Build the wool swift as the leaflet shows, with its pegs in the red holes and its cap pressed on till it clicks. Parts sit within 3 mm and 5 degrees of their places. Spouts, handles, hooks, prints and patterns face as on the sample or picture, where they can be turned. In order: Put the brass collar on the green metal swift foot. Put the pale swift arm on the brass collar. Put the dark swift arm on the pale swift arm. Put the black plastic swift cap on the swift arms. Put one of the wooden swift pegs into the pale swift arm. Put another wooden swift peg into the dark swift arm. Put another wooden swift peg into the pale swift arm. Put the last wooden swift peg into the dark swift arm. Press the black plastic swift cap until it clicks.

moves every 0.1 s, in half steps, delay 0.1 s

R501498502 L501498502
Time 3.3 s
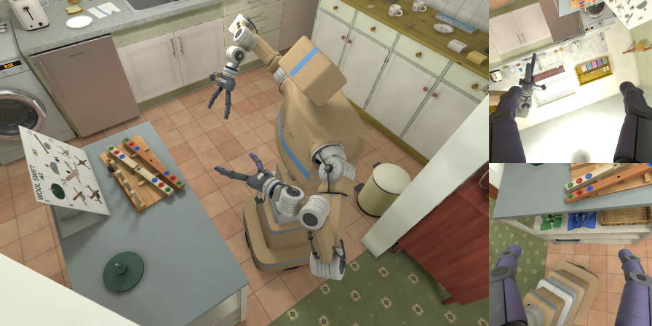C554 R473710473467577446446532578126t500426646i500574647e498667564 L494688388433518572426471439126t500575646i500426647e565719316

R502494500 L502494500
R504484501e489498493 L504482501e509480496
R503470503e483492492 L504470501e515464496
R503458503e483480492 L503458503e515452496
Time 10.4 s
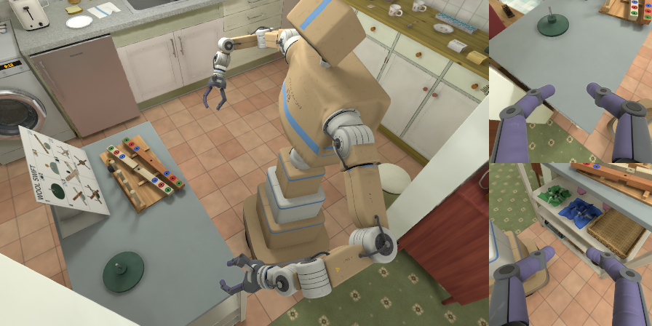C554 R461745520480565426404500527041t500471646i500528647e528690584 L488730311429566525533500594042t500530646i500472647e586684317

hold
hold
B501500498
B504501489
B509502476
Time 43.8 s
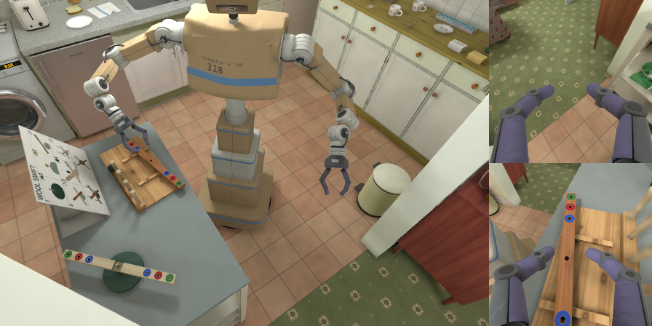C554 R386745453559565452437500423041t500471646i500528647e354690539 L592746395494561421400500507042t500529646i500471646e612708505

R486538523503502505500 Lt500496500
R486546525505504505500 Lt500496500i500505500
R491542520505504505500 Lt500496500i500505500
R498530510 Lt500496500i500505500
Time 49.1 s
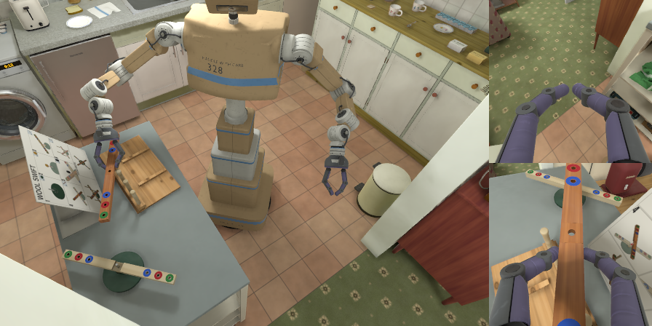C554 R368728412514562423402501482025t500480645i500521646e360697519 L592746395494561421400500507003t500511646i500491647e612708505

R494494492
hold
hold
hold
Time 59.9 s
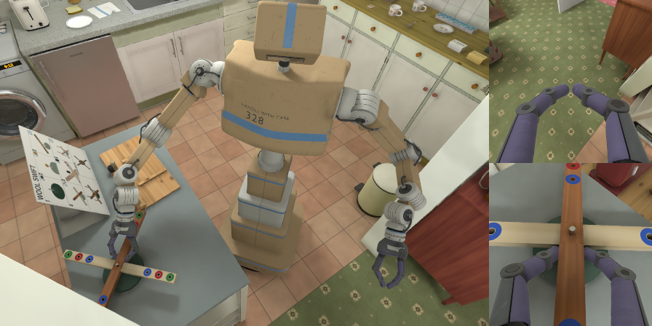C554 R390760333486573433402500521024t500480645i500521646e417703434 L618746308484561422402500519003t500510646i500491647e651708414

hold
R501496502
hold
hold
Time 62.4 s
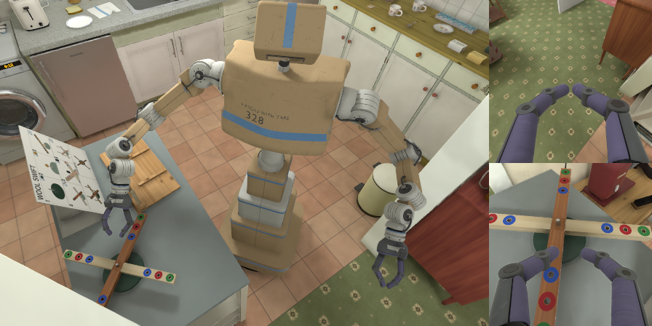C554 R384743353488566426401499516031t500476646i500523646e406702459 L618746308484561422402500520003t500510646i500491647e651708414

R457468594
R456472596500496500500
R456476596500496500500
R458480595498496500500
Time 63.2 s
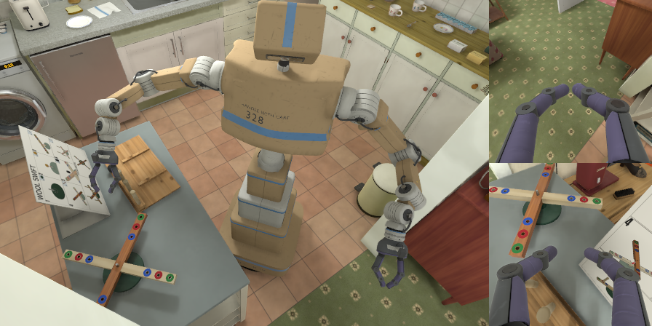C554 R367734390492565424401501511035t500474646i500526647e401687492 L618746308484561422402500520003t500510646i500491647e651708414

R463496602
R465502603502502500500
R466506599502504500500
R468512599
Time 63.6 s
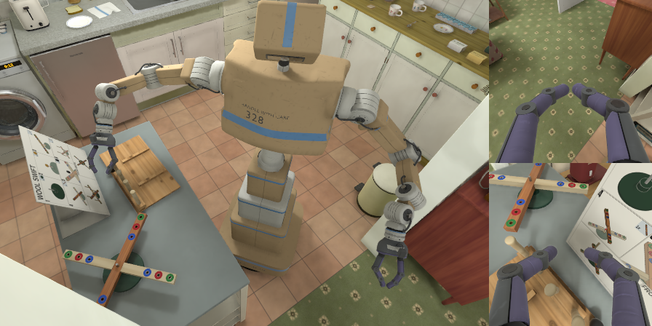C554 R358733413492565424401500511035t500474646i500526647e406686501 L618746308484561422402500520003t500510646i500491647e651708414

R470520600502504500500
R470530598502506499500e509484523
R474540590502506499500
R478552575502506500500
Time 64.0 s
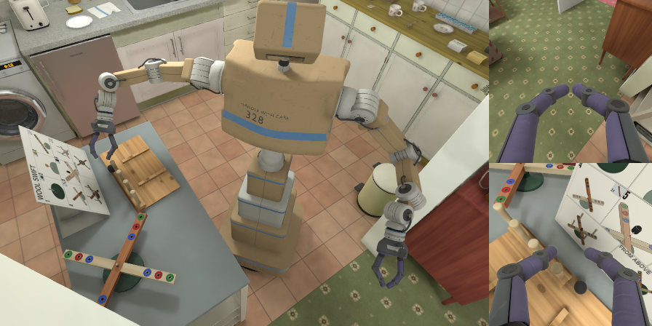C554 R351737434490565425401500514035t500474646i500526647e408684507 L618746308484561422402500520003t500510646i500491647e651708414

R482562555502506500500
R489566530502504500500
R491564512502504500500
R495554503502506500500
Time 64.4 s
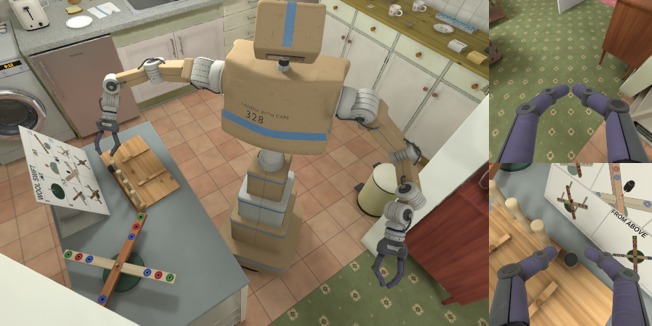C554 R348748446487566426402501517035t500474646i500526647e408685506 L617746308484561422402500520003t500510646i500491647e651708414

R499538498
R500520498502502500500
hold
hold
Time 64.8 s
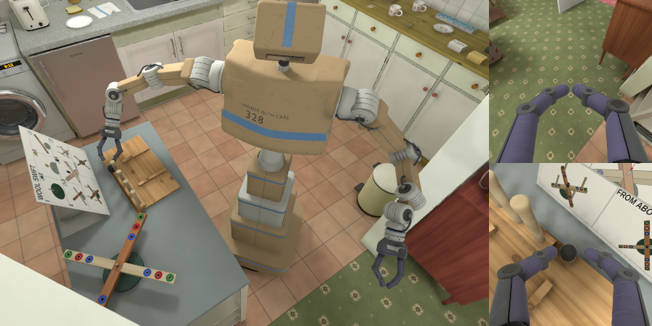C554 R346759446486566427402501520035t500474646i500526647e407688502 L617746308484561422402500520003t500510646i500491647e651708414

hold
hold
R503512495
R505528489
R503534488500502500500
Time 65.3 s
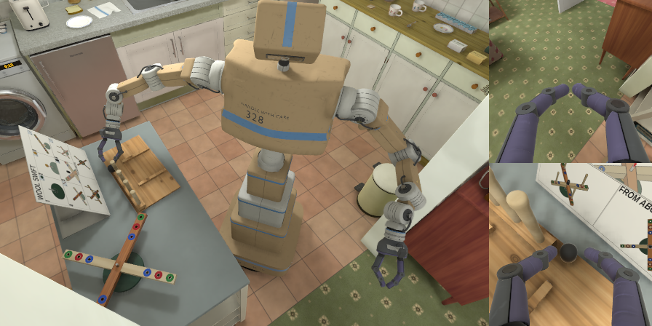C554 R346761445485567427402500520035t500474646i500526647e407688501 L618746308484561422402500519003t500510646i500491647e651708414

R503534488
R502530490
R500522492
R499512496
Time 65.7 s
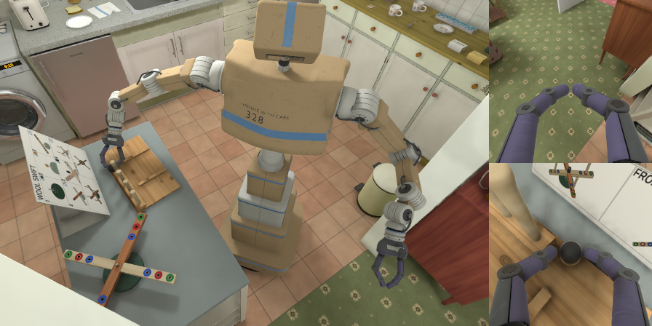C554 R347769442485567427402501521035t500474646i500526647e406692496 L617746308484561422402500519003t500510646i500491647e651708414

hold
hold
Rt500505500i500495500
hold
Rt500505500i500495500
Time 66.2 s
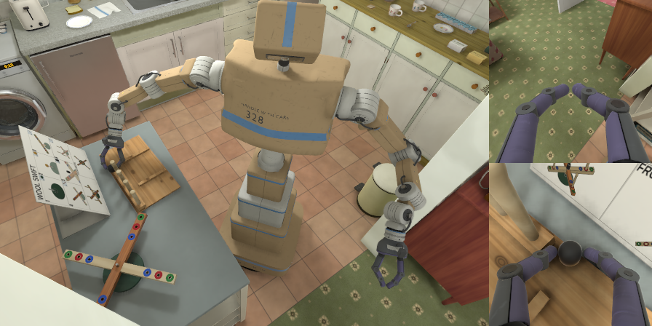C554 R346770442485567427402500521035t500474646i500526647e405693494 L617746308484561422402500519003t500510646i500491647e651708414

Rt500505500i500495500
Rt500506498i500490497
Rt500517493i500474489
Rt500527486i500461478
Rt500528485i500459476
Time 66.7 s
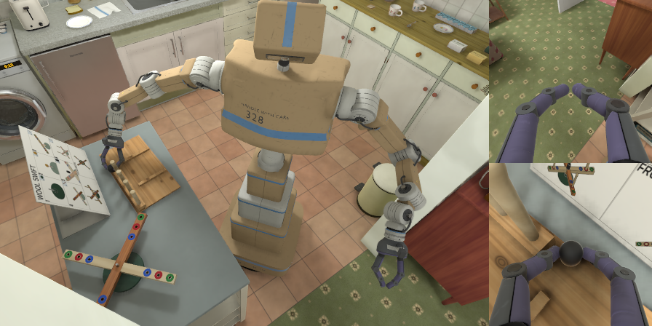C554 R346770442485567427402500521024t500480646i500521646e405693494 L617746308484561422402500519003t500510646i500491647e651708414

R501492502t500529485i500458476
R502478500500498500500t500528486
R502458500500496500500
R500432498500492500500
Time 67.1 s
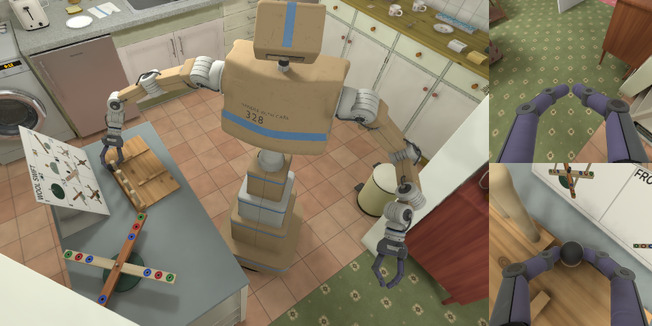C554 R346767442486567427402500520023t500481645i500521646e405692495 L617746308484561422402500519003t500510646i500491647e651708414

R501410494500488500500
R501396486500486500500
R503392478500486500500
R507398465498488500500
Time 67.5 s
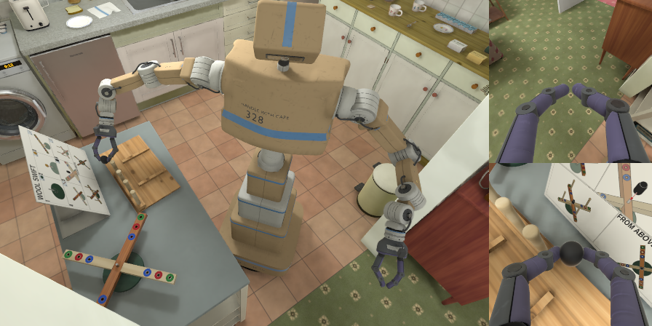C554 R346752440491567427401500513023t500481645i500521646e404684500 L617746308484561422402500519003t500510646i500491647e651708414

R507410452498492500500e488466499
R511430439500494500500
R514450423
R518474408498500500500
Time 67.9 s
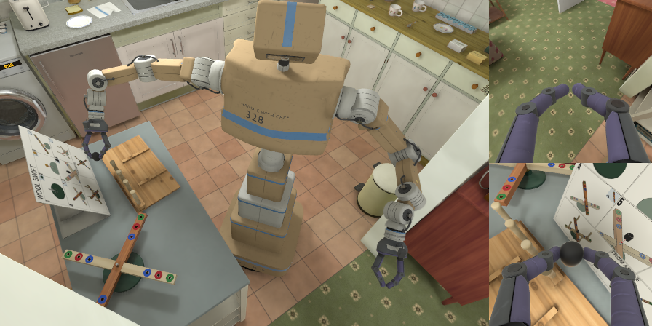C554 R348732428495568426400500506023t500481645i500521646e401677500 L617746308484561422402500519003t500510646i500491647e651708414

R522494400498504500500
R527508397498506500500
R529516398498508501500
R533522399498510501500e489510462
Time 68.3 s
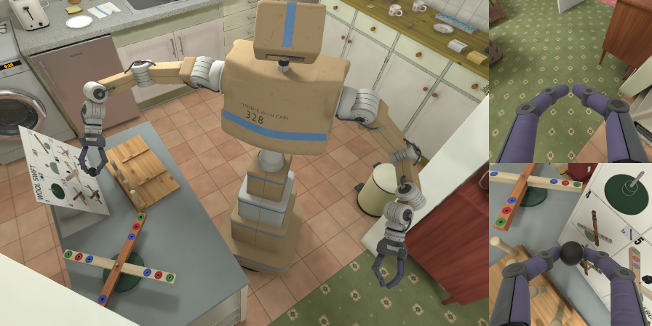C554 R352732407494567426400501509023t500481645i500521646e399678494 L617746308484561422402500519003t500510646i500491647e651708414

R534528401500512500500e490514454
R536530404500516500500e499536446
R537528400498518501500
R541526401498518501500
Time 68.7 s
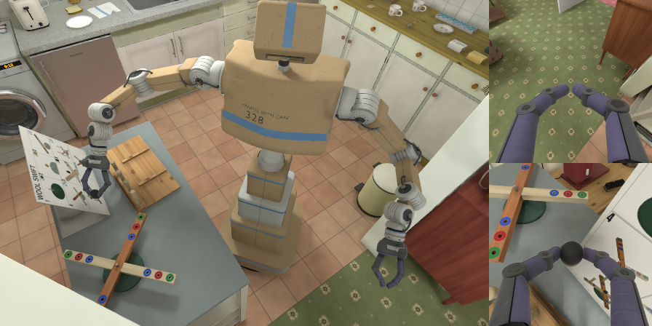C554 R359738385486568428402500519023t500481645i500521646e397683484 L618746308485561422402500519003t500510646i500491647e651708414

R545526400498520500500
R549522401500522500500
R551520401500524500500
R552516404500524502500
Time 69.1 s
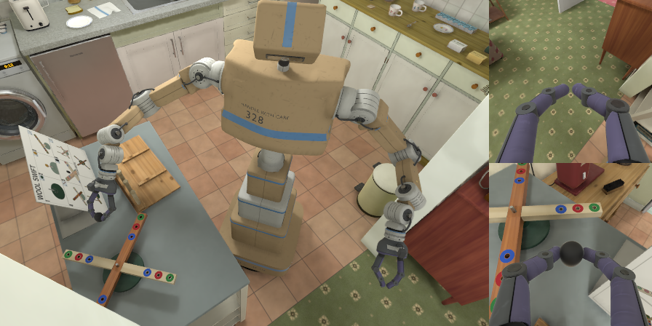C554 R367744364475567430406500534023t500481645i500521646e401696468 L618746308484561422402500519003t500510646i500491647e651708414

R555514402500526502500
R558508403500528502500e559540401
R560506405500528500500
R558502415500528500500
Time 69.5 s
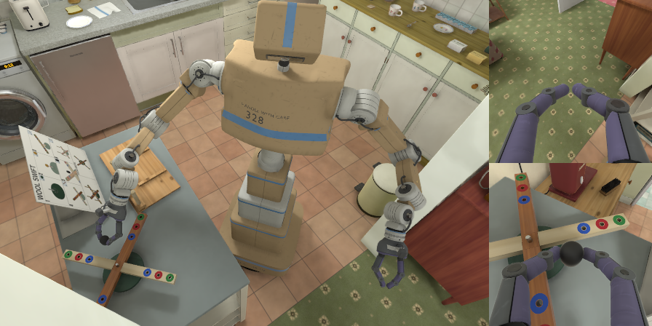C554 R377747345464567435413500549023t500481645i500521646e411705448 L618746308484561422402500519003t500510646i500491647e651708414

R556500423500526500500
R543504442500522502500
R529508464500516502500
R514506485
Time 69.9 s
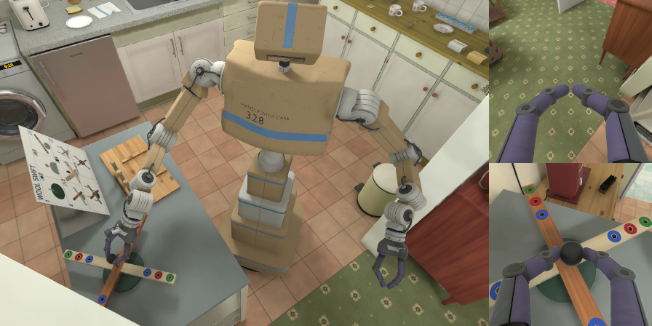C554 R387748329453568443423500564023t500481645i500521646e422705430 L618746307484561422402500519003t500510646i500491647e651708414

hold
hold
hold
hold
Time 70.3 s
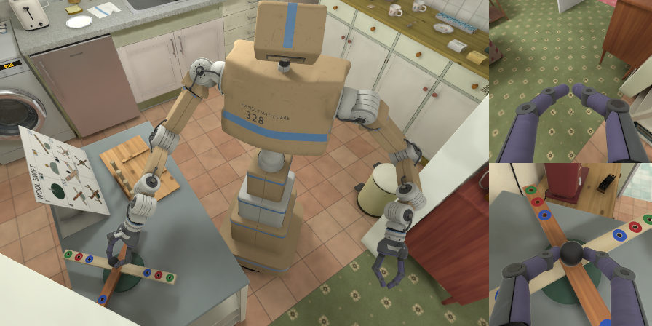C554 R389749326451567445425500567023t500481645i500521646e425704427 L618746308484561422402500519003t500510646i500491647e651708415

hold
R499498504
R499498506
hold
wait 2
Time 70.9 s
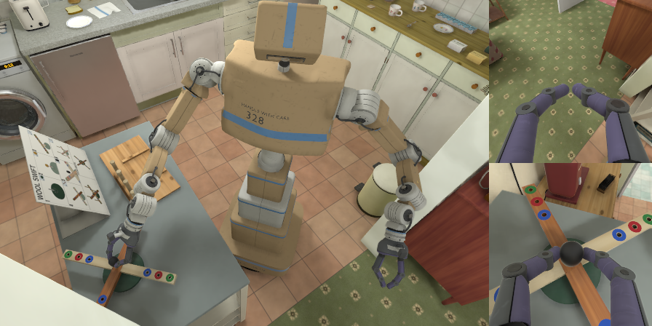C554 R389749327451567445425500567023t500481645i500521646e425704427 L618746308484561422402500519003t500510646i500491647e651708415

R500506502498500500500
R502516500
R501520502
R501518502
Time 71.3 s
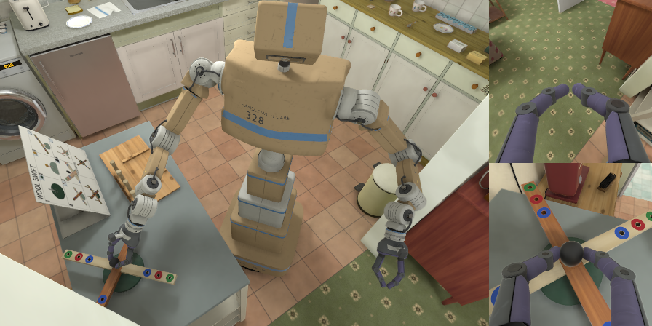C554 R389751327451567445426500567023t500481645i500521646e425705427 L618746308484561422402500519003t500510646i500491647e651708415

R499518504
R499518504
R499518504
R501520502
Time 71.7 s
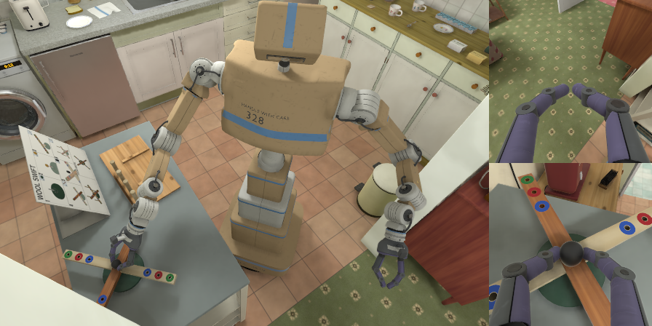C554 R389756326451567444426501567023t500481645i500521646e427705426 L618746308484561422402500519003t500510646i500491647e651708415

R501526504
R501530504
R499532504
hold
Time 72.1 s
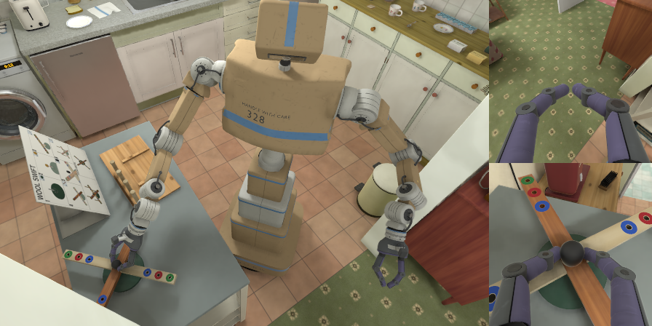C554 R389757326450565443426501567023t500482645i500522646e428705425 L618746308484561422402499520003t500510646i500491647e651708414

R501530506
hold
hold
R499518506
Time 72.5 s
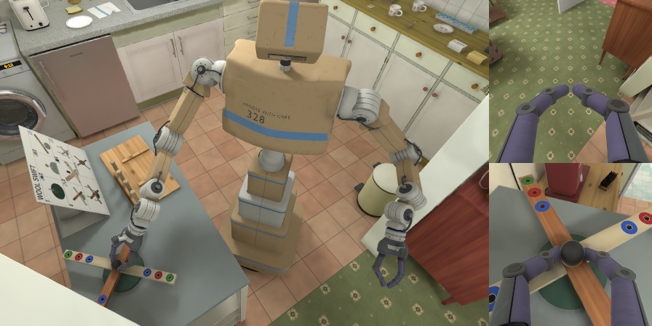C554 R389757326450565443426501567023t500482645i500522646e428705425 L618746308484561422402500519003t500510646i500491647e651708414

R499508506e494496501
R499498506
R501490506
R501490504
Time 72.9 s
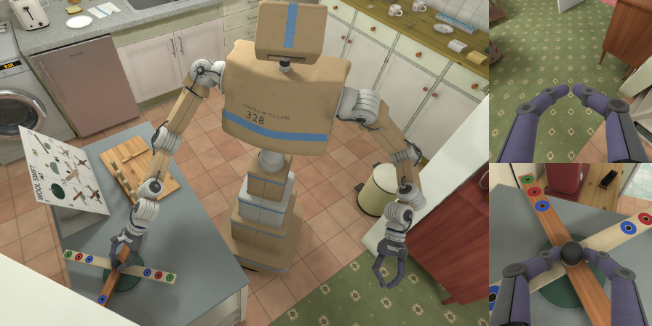C554 R389756326450567444425500567023t500482645i500521646e427705425 L618746307484561422402500519003t500510646i500491647e651708414

hold
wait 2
R501494504
R501498504t500522490i500467484
Rt500508497i500488496
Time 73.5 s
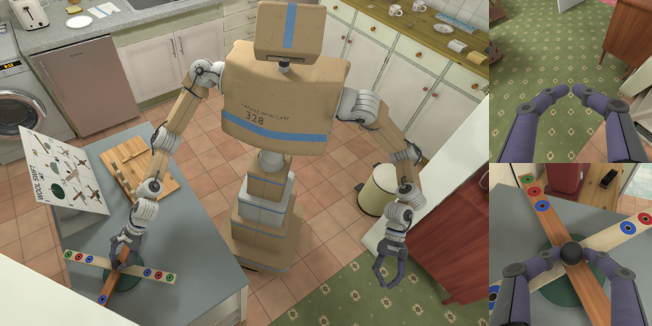C554 R389756326451567445425500567023t500481645i500521646e426705426 L618746308484561422402500519003t500510646i500491647e651708415

Rt500499500i500501500
Rt500497500i500503500
Rt500495500i500504500
Rt500493500i500506500
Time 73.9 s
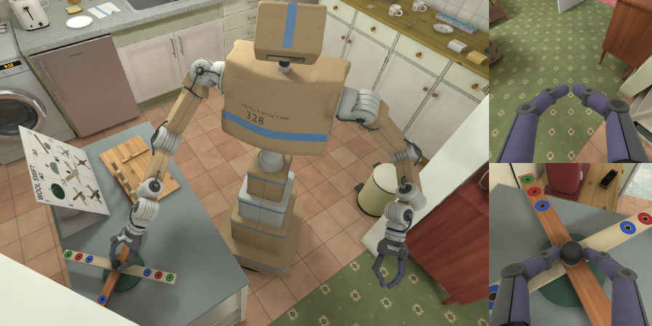C554 R389756326451567444425500567028t500479645i500524646e426705426 L618746308484561422402500519003t500510646i500491647e651708415

Ri500504500
Ri500502500
R499496504
R502482507
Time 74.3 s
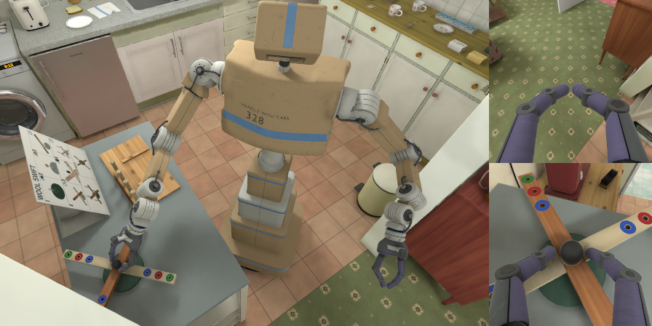C554 R389756326451567444425500567039t500472646i500528646e426705426 L618746308484561422402500519003t500510646i500491647e651708415

R507468512
R506460516500496500500
R500456516500490502500
R488444516498486501500
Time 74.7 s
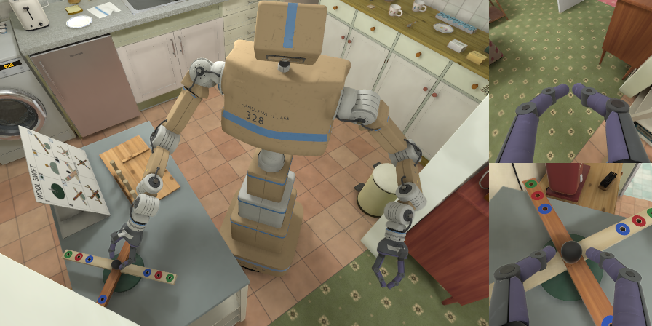C554 R391751328451567444425500566039t500472646i500528646e424706429 L618746308484561422402500520003t500510646i500491647e651708415

R480436516498486501500e472490520
R478446513500488500500
R481460510500492500500
R488478505
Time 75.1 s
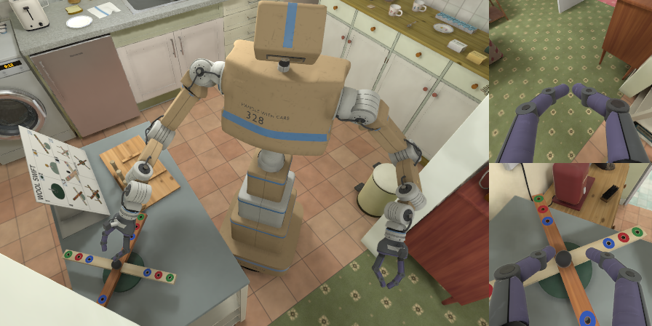C554 R388739331456566439419500558039t500472646i500528646e419705434 L618746308484561422402500519003t500510646i500491647e651708414

R497490503500498500500
R500496502
hold
hold
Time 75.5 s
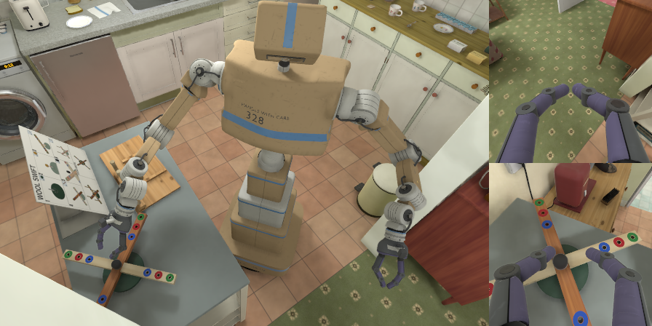C554 R386736331457566438418500557039t500472646i500528646e419704434 L618746308484561422402500519003t500510646i500491647e651708414

B502504493
B506510482
B511516469
B516522457
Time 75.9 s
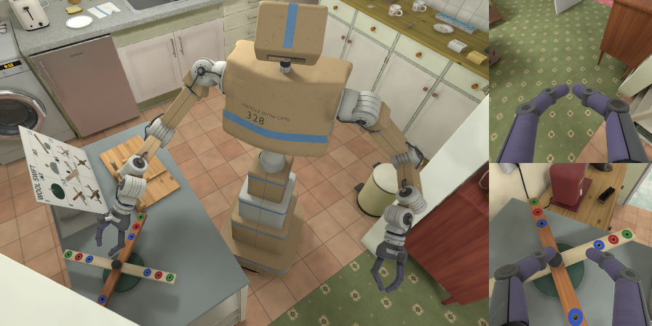C554 R384736334455566439420500559039t500472646i500528646e420704435 L614746303482561423403500523003t500510646i500491647e652708410

B520528446
B523533436
B526535429
B528538425
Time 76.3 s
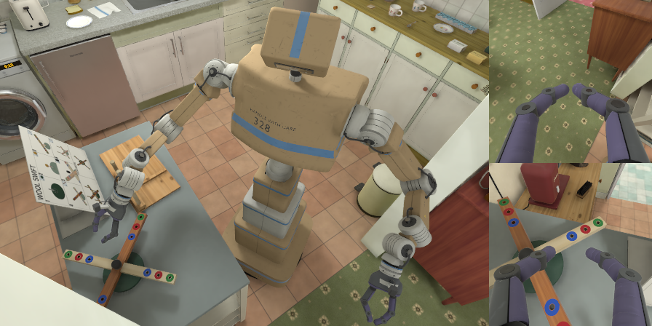C554 R375736348446566448431500572039t500472646i500528646e426704441 L597746278469561427408500539003t500510646i500491647e652708381

B529539423
B529539422
B527537426
B525535430
